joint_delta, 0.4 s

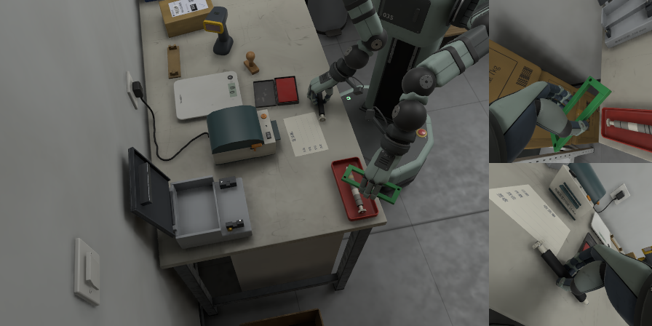R joints 131 -10 48 120 67 -8 75, 415 -100 14, -1 0 -100, 63 -78 0, 14, tips 13 24 105, 18 50 106, 3 50 105, -11 49 103. L joints 128 12 36 60 42 -25 -30, 683 190 179, -1 -1 -100, -100 -2 1, 43, tips 14 -12 104, 17 -68 105, 3 -67 105, -10 -67 102. Torso joints 618. Base. Camera 1225 292 1153, -37 -35 -86, -58 81 -8

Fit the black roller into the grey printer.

R529514513510501488483487t501515496i499492497m500497499r500497499 L501500500502500501500485t501479496i499512499m500507498r500503500 B500500500
